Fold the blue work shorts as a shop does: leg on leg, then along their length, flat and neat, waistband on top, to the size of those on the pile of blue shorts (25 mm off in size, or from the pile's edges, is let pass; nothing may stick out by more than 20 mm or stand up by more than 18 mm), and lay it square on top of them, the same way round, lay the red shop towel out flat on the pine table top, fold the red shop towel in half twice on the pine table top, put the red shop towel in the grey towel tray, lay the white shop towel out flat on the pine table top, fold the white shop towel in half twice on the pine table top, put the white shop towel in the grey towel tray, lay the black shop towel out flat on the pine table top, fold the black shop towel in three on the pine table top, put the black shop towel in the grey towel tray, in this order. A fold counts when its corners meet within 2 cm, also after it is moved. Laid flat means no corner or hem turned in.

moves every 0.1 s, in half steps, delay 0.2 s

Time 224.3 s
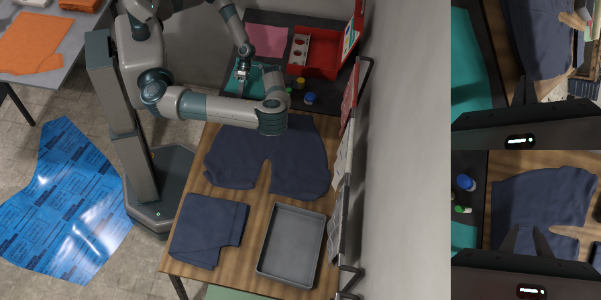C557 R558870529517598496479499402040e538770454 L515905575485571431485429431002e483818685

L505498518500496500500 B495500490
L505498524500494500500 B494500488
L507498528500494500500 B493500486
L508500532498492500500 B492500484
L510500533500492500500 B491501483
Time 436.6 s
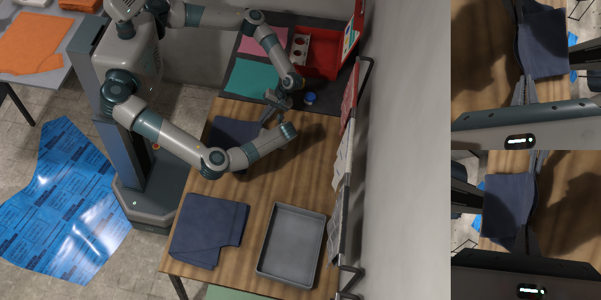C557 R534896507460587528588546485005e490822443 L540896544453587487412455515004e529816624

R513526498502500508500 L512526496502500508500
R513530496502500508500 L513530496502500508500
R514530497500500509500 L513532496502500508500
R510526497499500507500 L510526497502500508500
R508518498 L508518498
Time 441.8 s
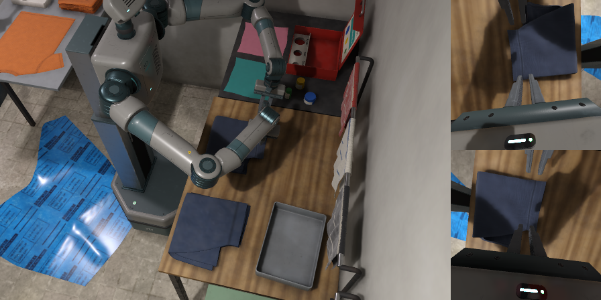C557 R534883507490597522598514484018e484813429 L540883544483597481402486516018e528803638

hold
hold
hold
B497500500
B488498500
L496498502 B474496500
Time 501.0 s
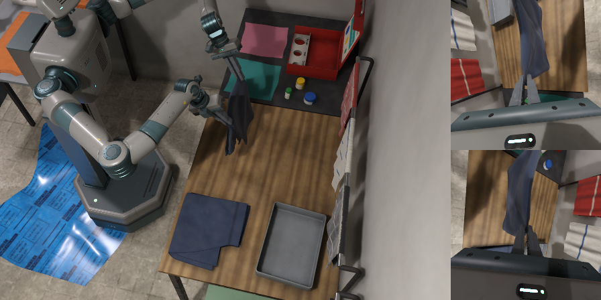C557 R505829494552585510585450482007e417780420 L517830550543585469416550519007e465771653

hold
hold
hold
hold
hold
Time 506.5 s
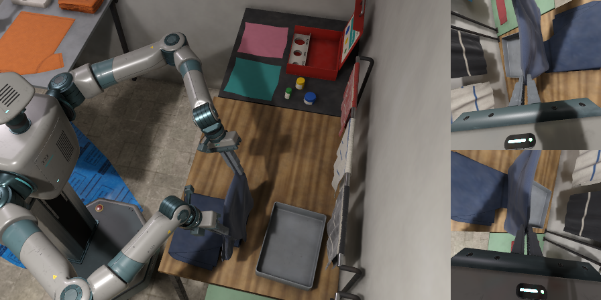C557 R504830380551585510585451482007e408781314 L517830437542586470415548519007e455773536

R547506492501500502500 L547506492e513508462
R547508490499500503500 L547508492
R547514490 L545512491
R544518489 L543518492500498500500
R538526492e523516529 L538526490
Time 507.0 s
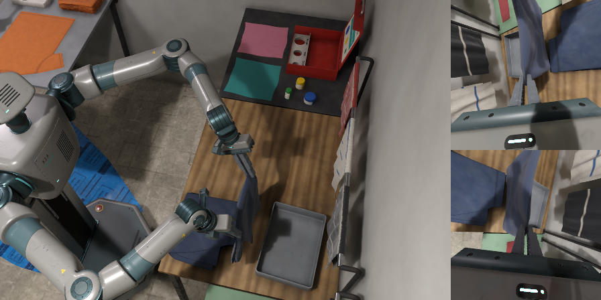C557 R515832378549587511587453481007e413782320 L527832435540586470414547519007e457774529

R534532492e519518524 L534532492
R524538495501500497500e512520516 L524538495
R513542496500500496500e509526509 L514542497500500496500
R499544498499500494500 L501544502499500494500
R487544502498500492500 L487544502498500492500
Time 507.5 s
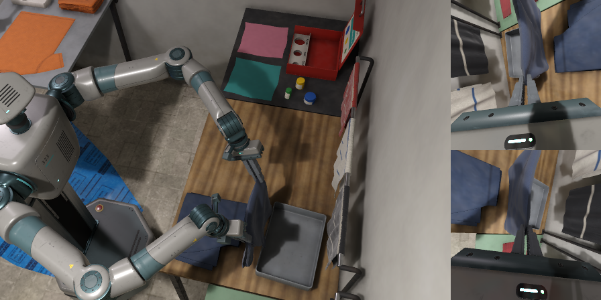C557 R522840376549586511586453481007e416786324 L534840433541586470414547519007e458779524

R479544504498500492500 L479544506498500492500
R474542506498500492500 L474540506497500490500
R472540507497500490500 L472540507497500490500
R470540508499500489500 L471540505497500490500
R468540507498500487500 L470538506497500490500
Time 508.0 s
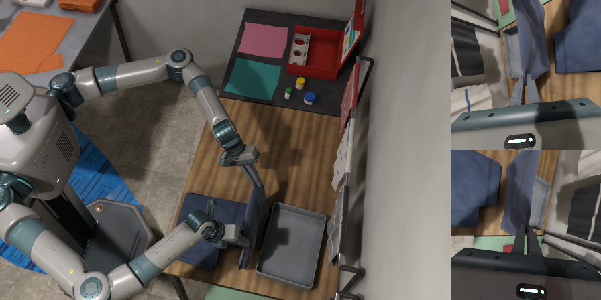C557 R519849377554584510583448482007e413792320 L531849434546583469417553518007e458784529

R468536507498500487500 L467538505497500490500e495520521
R465534506496500488500e482526482 L464536509497500490500e493522521
R464532509497500490500 L462532510499500489500
R460526509497500490500 L460526509498500487500
R456526511499500489500 L456524511498500487500
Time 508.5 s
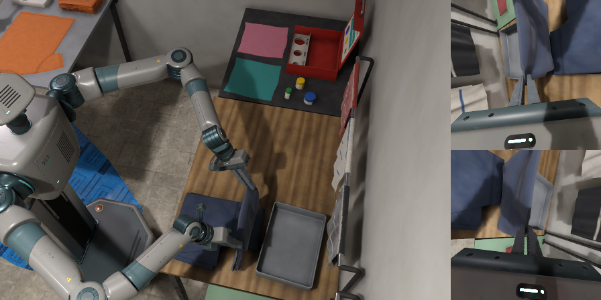C557 R513857378561579508579441483007e409797315 L525857435552579468421559517007e457789535

R453520510498500487500 L453522510496500488500
R453516510498500487500 L453516510496500488500
R452514511496500488500 L452514511496500488500
R450512511496500488500 L452512511496500488500
R450512512496500488500 L450512512496500488500
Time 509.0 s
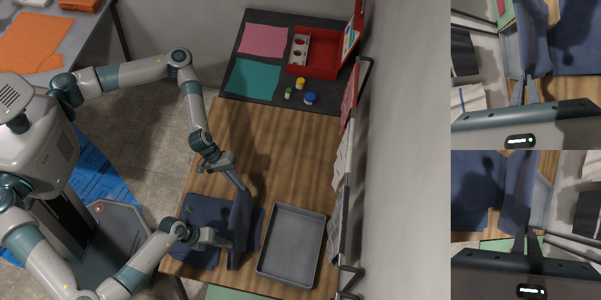C557 R504862380567574507574434484007e404803311 L516862437559574466426566516007e455795541

R450510512498500487500 L450512512499500489500
R450510512498500487500 L449510510499500489500
R451510509499500489500 L452508511499500489500
R460506509497500490500 L458506510497500490500
R468504507 L468504507498500492500
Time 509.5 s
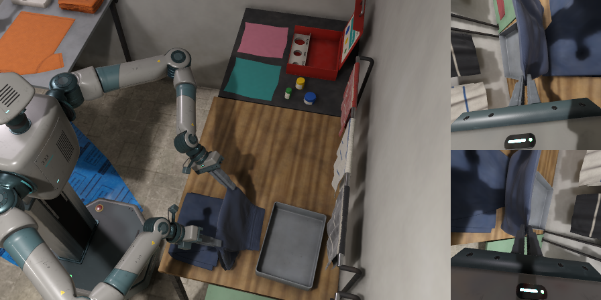C557 R493865383574567506567428485007e399809307 L505865440565568465432572515007e452800545

L480502505
R489500501499500498500 Le500500500
L496498502499500498500
hold
hold
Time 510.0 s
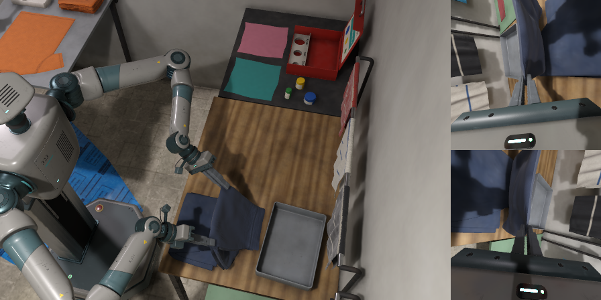C557 R490865383575566505566426486007e398811306 L502865440567566465434574514007e451803547

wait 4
R490498503501500497500 L490498503499500498500
R482500504500500496500 L482500504500500496500
R472502507499500494500 L471504505499500494500
R466504508498500492500 L463506507498500492500
R462508508498500492500 L462508508498500492500
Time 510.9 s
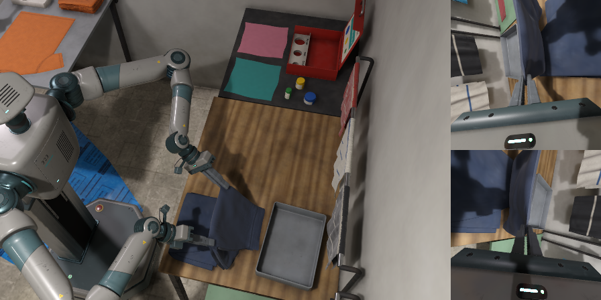C557 R489866384576565505565425486007e397812306 L501866440567565464435575514007e451804548

R458512510498500492500e487524497 L460510509498500492500
R460514509497500490500e487524497 L460514509498500492500
R460516509497500490500 L462516508497500490500
R462518508497500490500 L462518508497500490500
R463518507498500492500 L464518509497500490500
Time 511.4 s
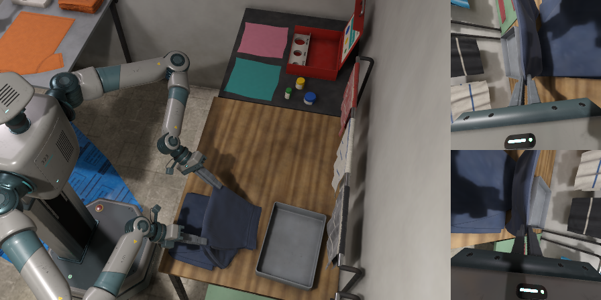C557 R481868385580560504560421487007e394817305 L493868442571561463439578513007e449809550

R465522506498500492500 L464520509498500492500
R465522506498500492500 L466522508498500492500e492530502
R465524506498500492500 L464524509498500492500
R466524508498500492500 L466524508497500490500
R466524508498500492500 L466524508497500490500
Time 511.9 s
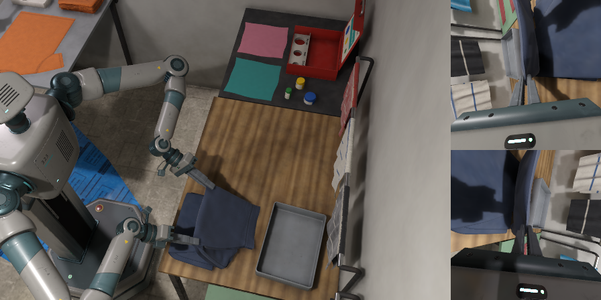C557 R474873387583556504556418488007e390824305 L486873444574556462444582512007e447816551

R466526508498500492500 L468524507497500490500
R468526507497500490500 L468526507500500491500
R470528506497500490500 L470528506500500491500
R470528506497500490500e486532507 L470528506498500492500
R471528505498500492500 L470530506497500490500
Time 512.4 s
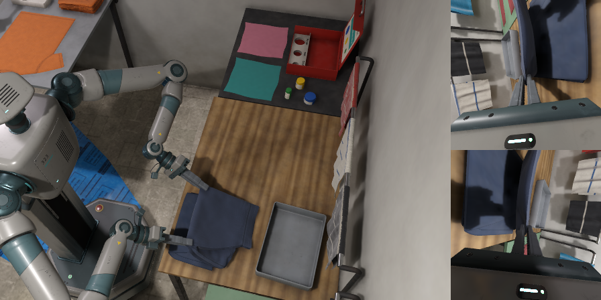C557 R468879388586551503551415489007e387832306 L480878445577551462450586511007e444825551

R470528508498500492500 L470528506497500490500
R472528507498500492500 L472528507497500490500e487534495
R472530507498500492500 L472530507498500492500
R473530504499500489500 L474530506498500492500
R478526504 L478526504498500492500
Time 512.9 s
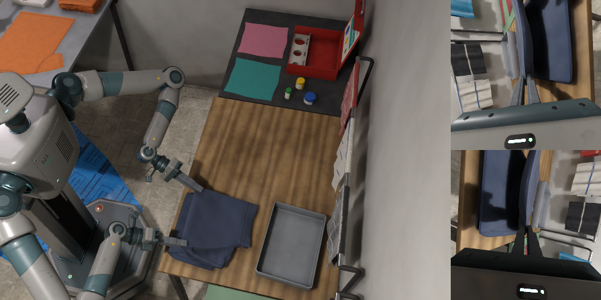C557 R462885389589546502546412490007e383839307 L474885446580545461455589510007e441832551

R483518502499500494500 L484518504
R490508503 L490510503
R494504501
L496500500499500498500
hold
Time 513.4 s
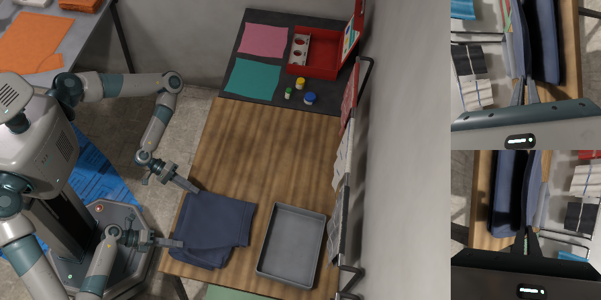C557 R459889390591542502542410491007e380843308 L471889447582542461458590509007e439837551

hold
hold
R494500501499500498500 L494500501
R489504501 L490504503499500498500
R483510502500500496500 L484510504500500496500
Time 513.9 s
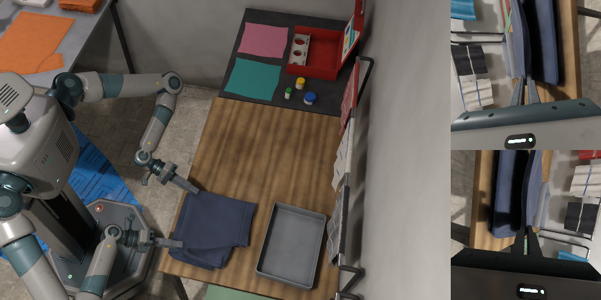C557 R459890390591542502542409491007e380843308 L471890447582541461459591509007e438837551

R479514502499500494500 L479512504499500494500
R477518503498500492500 L477516503499500494500
R477516503e490516507 L477516503498500492500
R478516504499500494500 L478518504
R478516504499500494500 L478518504499500494500
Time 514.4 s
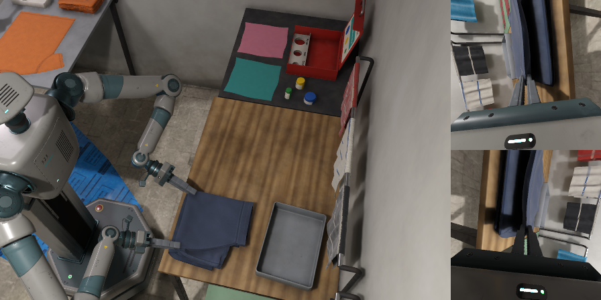C557 R455893390592538502538408492007e377847308 L467893447583538460462592509007e436842551

R478520504499500494500 L478520504499500494500
R479518504499500494500 L479518504499500494500
R482516504 L482516504499500494500
R487510504498500496500 L487510502e497510495
R490506503 L492506502
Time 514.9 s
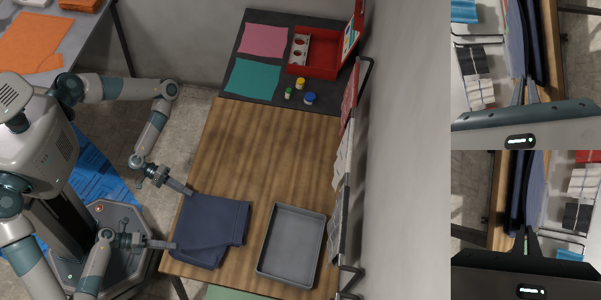C557 R451897391594535501535406492007e375851310 L463897448585534460466594508007e433846550

L496502500499500498500
hold
hold
L496498502
hold
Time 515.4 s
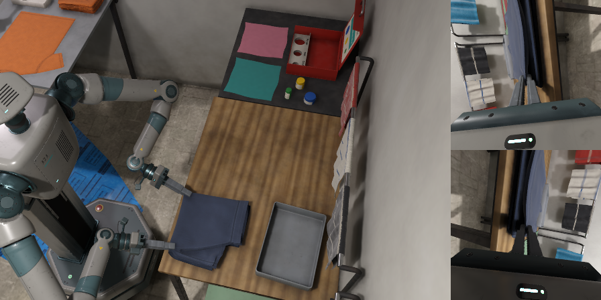C557 R450898391594534501534406493007e374852310 L463898448585533460467594508007e433847550

hold
R496498502 L498498501
R493498504
R491500504
R488500504 L499500503
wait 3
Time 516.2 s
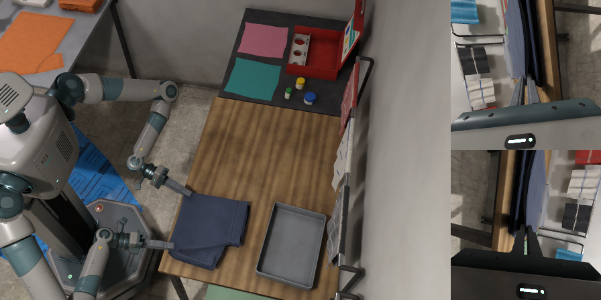C557 R449898392594534501534406493007e374853310 L463898449585533460467594508007e433847550

hold
L497496499
R498496501500500500506 L497494499500500500506
hold
R498494501500500500511 L498494501500500500507
R498494501
R498494501
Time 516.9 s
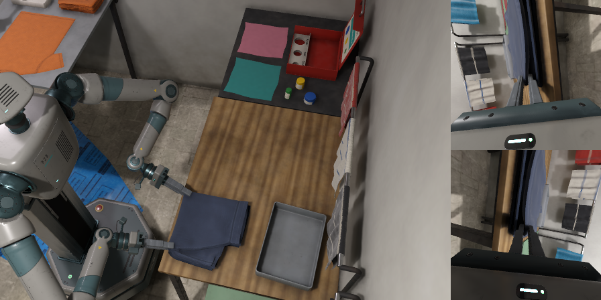C557 R449898392594534501534406493021e374853310 L463897448585533460467594508020e433847550

L498498501
hold
hold
R492498502 L490498503
R483498502 L485498505
R472498503e494504501 L473498509
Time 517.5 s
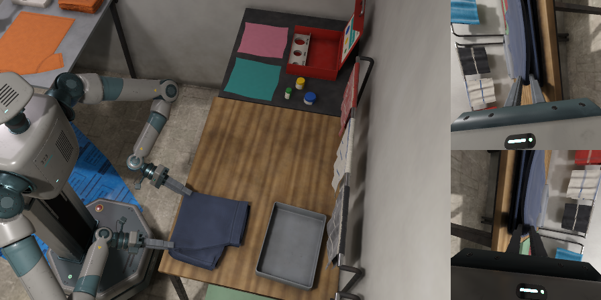C557 R449897392594534501534406493021e374853310 L463897448585533460467594508020e433847550

R466498503e491506500 L468498512
R462498503e489506501 L462498512
R460498504 L462498512
R462498503 L462498512
R462498503 L462496514
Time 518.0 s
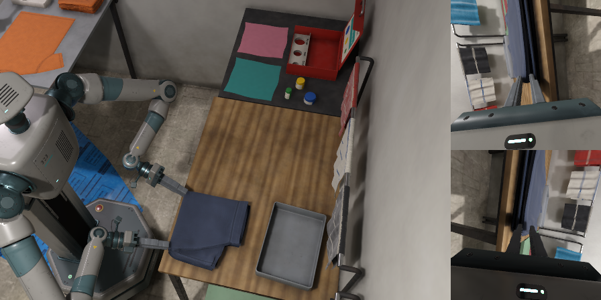C557 R442897393594534501534406493021e371854310 L457897451585534460467594508020e430849552

R463496503 L463496516e489508505
R462494501 L465496515
R469494500 L470496512
R476496501 L476496510
R485498501
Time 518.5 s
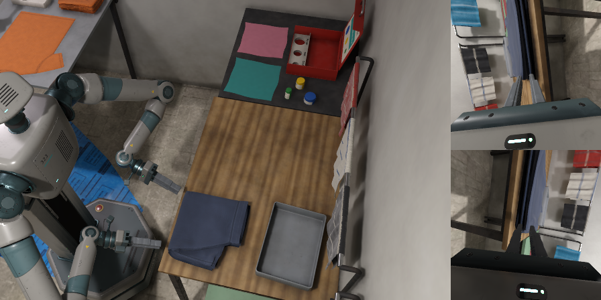C557 R435897393594534501534406493021e367856310 L449897453585534460467594508020e428851553

hold
R496498500
L498498501
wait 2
R503480501498498496500 L500480500500502496500
R507462501495494494505e513480489 L504462500503506492505
